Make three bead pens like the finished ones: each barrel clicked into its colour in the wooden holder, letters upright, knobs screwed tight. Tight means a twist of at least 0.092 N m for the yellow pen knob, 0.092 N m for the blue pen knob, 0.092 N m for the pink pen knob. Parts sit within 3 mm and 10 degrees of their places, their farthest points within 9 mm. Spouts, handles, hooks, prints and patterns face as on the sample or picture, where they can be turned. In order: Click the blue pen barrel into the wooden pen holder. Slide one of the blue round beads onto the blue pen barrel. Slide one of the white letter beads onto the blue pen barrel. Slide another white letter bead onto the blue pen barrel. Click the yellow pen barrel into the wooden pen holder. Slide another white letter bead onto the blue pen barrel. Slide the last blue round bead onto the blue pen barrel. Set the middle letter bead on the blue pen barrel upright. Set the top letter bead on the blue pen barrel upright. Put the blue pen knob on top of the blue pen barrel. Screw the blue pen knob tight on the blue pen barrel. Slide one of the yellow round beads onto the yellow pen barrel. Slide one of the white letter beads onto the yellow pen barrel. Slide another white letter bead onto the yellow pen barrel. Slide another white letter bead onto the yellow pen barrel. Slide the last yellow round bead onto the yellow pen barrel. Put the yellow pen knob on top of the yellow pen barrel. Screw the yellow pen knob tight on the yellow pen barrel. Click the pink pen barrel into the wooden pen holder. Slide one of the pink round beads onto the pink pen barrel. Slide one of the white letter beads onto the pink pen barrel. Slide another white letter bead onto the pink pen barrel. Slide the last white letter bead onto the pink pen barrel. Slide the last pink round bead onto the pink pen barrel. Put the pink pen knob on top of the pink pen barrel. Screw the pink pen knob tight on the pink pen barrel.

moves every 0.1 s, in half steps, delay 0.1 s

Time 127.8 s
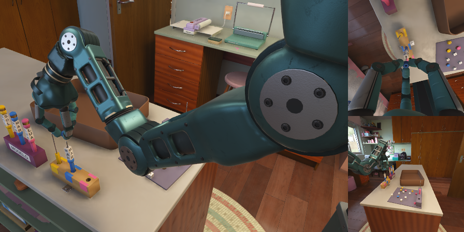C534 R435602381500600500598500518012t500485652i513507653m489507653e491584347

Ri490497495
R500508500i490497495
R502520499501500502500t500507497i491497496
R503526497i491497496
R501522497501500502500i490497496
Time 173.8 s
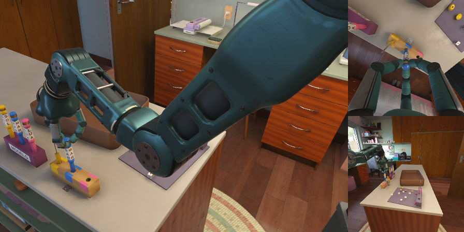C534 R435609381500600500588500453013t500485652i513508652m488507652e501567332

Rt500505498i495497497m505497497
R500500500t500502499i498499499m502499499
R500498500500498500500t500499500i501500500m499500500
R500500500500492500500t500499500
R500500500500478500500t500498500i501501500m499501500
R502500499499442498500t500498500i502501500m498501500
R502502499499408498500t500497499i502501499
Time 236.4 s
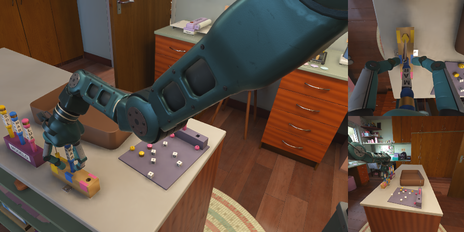C534 R435628381500600500589500546031t500476652i521512652m480512652e497560343

R500434500
R500426500
R500422500
R500430500
R498440501
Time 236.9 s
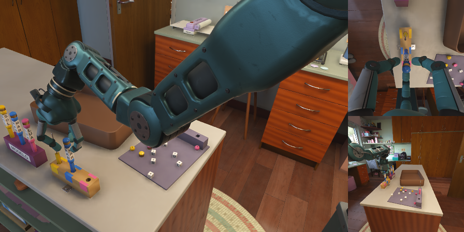C534 R436609381500600501589500546031t500476652i521512652m480512652e497561342

R498462501
R498484501
hold
hold
Rt500493500i506504500m491505500
R500502500m488507502
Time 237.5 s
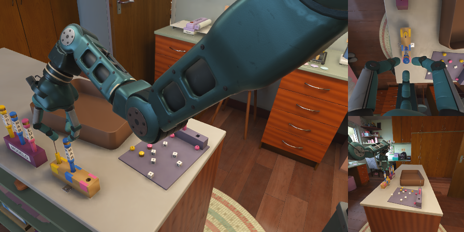C534 R435603381500600500589500546031t500476652i521512652m479512652e496560343

Rm486508503
Rt500498500m485508502
Rm486508501
Rm487507500
Rm488507499
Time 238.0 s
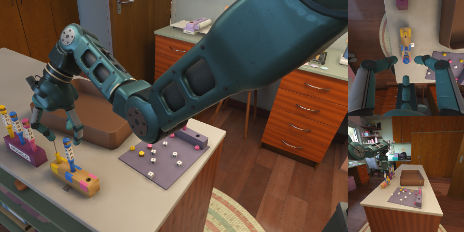C534 R435603381500600500589500546055t500469652i527515652m461523655e496560343

Rm489506498
Rm490506498
hold
hold
hold
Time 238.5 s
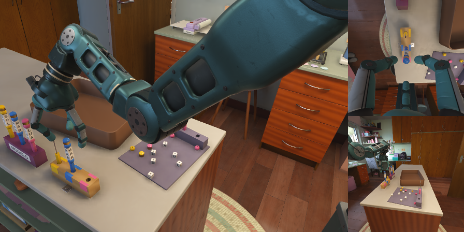C534 R435603381500600500589500546067t500469652i527515652m445532653e497560343

R515498514
R530494528500498500500
R551494546
R564496561500498500500
R573500569500498500500
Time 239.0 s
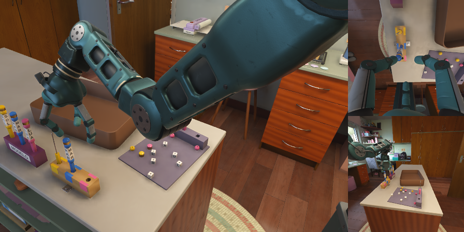C534 R441602386500600500588500547068t500469652i527515652m444533653e499560346

R573502569
R575504568500498500500
R575506568500496500500
R573510569
R568510566499498498500
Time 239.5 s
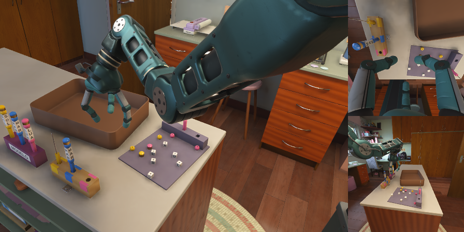C534 R461602404499600500587501549068t500469652i527515652m444533653e508557355

R557510553499498498500
R542510539
R524510522
R512508511
R503506503
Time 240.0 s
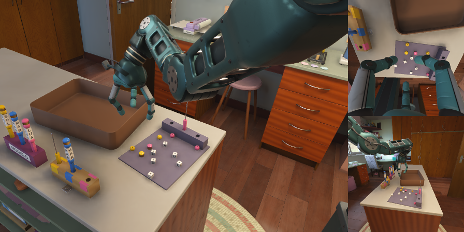C534 R475605416500600499586501550068t500469652i527515652m444533653e513551364

R501504502
hold
hold
hold
Rt500504501i498499501
hold
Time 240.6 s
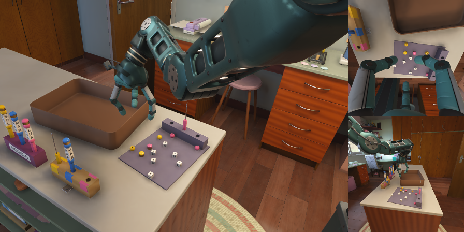C534 R475605417500600500587500550068t500469652i527515652m444533653e513551364

Rt500504501i498499501
Rt500506499i497498500
Ri497498500
Rt500504499i496498500
Ri496498500
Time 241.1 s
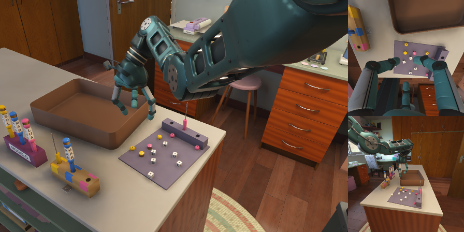C534 R475605417500600500587500550060t500477652i523513653m444533653e513551364

Ri496498499
hold
hold
R500506500
R500516500e500514500
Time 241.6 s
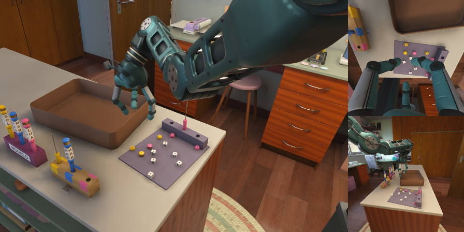C534 R475605417500600500587500550056t500478652i519511652m444533653e513551364

R500530500e500530500
R500544500e500542500
R498554501e500544500
R500558500e500544500
R500550500e500542500
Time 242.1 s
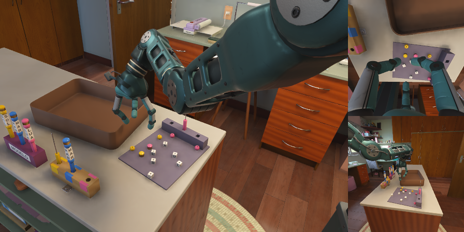C534 R475617417500600499587500550056t500478652i519511652m444533653e513561364

R501542502e500542500
R500542500e500544500
R500544500e500544500
R498546501e500542500
R498544501e500542500
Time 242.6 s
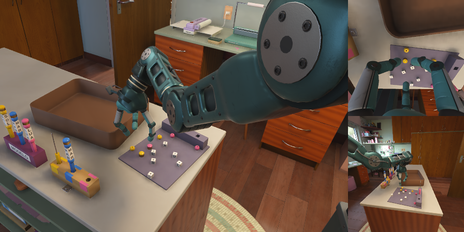C534 R475628417500600500587500550056t500478652i519511652m443533653e513573364

R500542500e500542500
R500536500e500542500
R500522500e500532500
hold
hold
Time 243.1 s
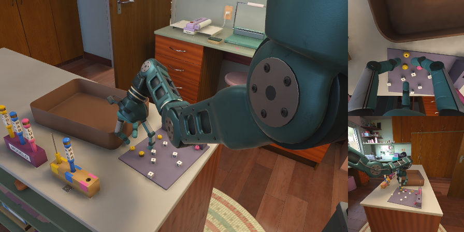C534 R475635417500600500587500550056t500478652i519511652m443533653e513581364

hold
hold
hold
R501524502
R501542502
R500548500502498499500
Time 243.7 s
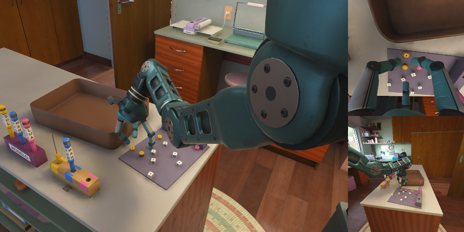C534 R475636417500600500587500550056t500478652i519511652m443533653e513581364

R500542500
R500532500
R500520500
hold
R500506500
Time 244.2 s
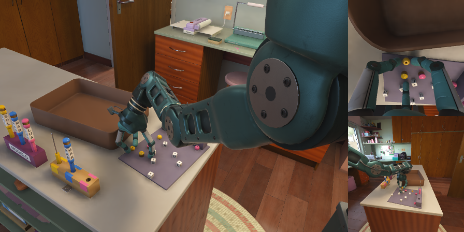C534 R475645417500600500586500551056t500478652i519511652m443533653e513581364

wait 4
Rt500502500i499499500
hold
hold
Rt500502500i499499500
Rt500502500
Ri499499500
Rt500502500
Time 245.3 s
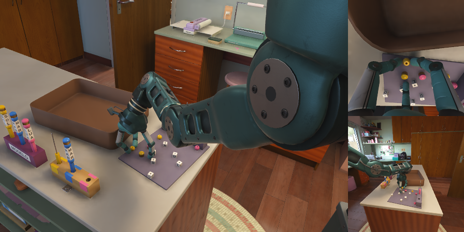C534 R475645417500600500586500551054t500480653i517510652m443533653e513581364

Rt500502500i499499500
hold
Ri499499500
hold
Ri499499500
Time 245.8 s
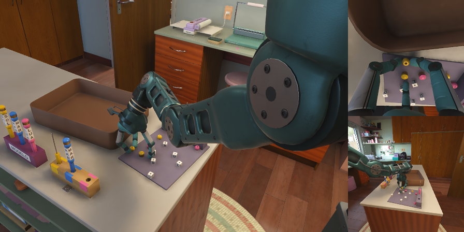C534 R475645417500600500586500551052t500480653i516509652m443533653e513581364

hold
Rt500502500i499499500
hold
Ri499499500
hold
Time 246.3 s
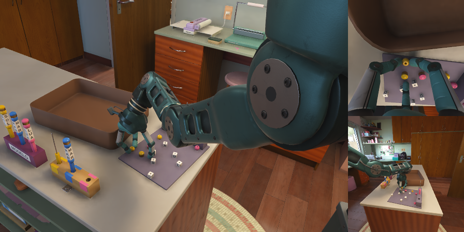C534 R475645417500600500586500551052t500481653i515509652m443533653e513581364

hold
Ri499499500
hold
hold
Rt500501500
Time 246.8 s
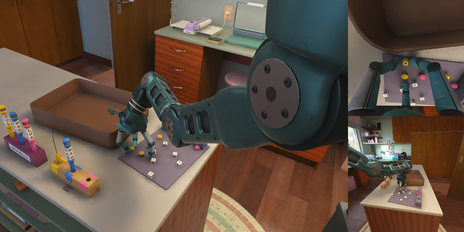C534 R475645417500600500586500551051t500481654i514508653m443533653e513581364

Ri499499500
hold
hold
hold
R501484502i498499499
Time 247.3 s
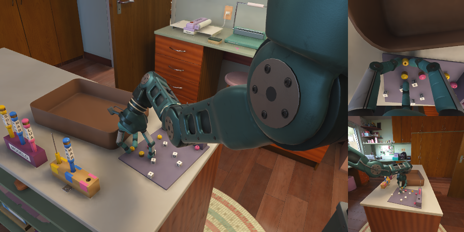C534 R475645417500600500586500551051t500480654i514508653m443533653e513581364

R500458500
R492426496500502500500
R482410489500504500500
R466406480500508500500
R448414469498512501500i499500500
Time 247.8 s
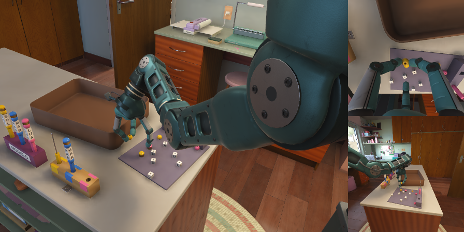C534 R471626415500600501588500548051t500481654i514508653m443533653e511582363

R434428461498516501500
R425438457500518500500
R419448453500520500500
R416454450500520500500
R415462448498520501500
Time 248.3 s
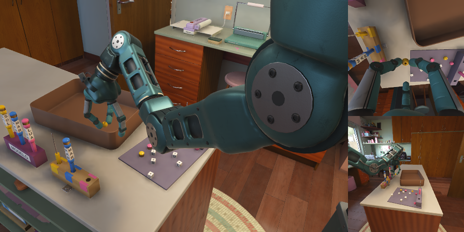C534 R452610403500600500594500533051t500481654i514508653m443533653e501581358

R413466447498522501500
R411474447500522500500
R413478447500520500500
R426488455500516500500
R443494466501514502500
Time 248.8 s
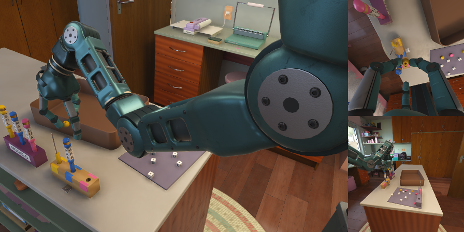C534 R431603391501600500599500517051t500481654i514508653m443533653e490578353

R464500480501510502500
R482504489
hold
hold
hold
hold
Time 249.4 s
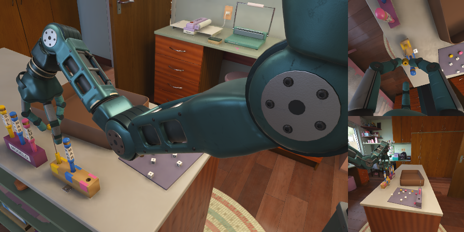C534 R424603387500600500599500511051t500481654i514508653m443533653e485576350

hold
R499514503499500496500
R497524505499500492500
R497524503
R499518503
R500516500
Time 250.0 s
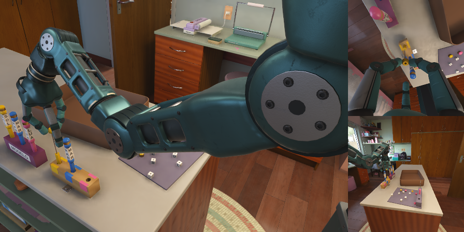C534 R424607388504600500599496511051t500481654i514508653m443533653e485576350

R502514499
R502510499
hold
hold
R500518500
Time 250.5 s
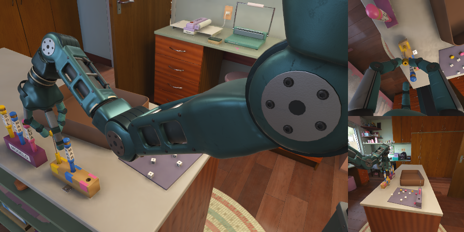C534 R424608388503600500599497511051t500481654i514508653m443533653e485577349

R500532500
R500542500
R500542500
R500544500
R500544500
